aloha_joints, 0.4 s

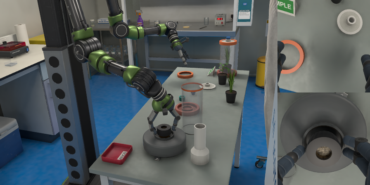R joints 27 9 75 34 -61 119, 529 -384 89, -1 0 -100, -92 -40 1, 65, tips 0 -41 146, 12 41 147, -12 40 147. L joints 37 2 87 49 -92 49, 508 395 145, 47 3 -88, 10 -99 2, 126, tips 0 75 145, 12 -74 147, -12 -74 147. Torso joints 813. Camera 777 -1414 695, -29 88 -38, 95 29 -7
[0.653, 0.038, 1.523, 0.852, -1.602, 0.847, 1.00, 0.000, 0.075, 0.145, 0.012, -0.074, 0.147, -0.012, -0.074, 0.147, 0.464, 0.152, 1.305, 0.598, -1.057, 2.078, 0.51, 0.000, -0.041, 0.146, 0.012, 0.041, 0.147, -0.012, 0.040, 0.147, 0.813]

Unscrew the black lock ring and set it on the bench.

[0.652, 0.039, 1.522, 0.852, -1.601, 0.847, 1.00, 0.000, 0.075, 0.145, 0.012, -0.074, 0.147, -0.012, -0.074, 0.147, 0.401, 0.095, 1.376, 0.308, -0.828, 2.659, 0.39, 0.000, -0.033, 0.146, 0.012, 0.032, 0.147, -0.012, 0.032, 0.147, 0.813]
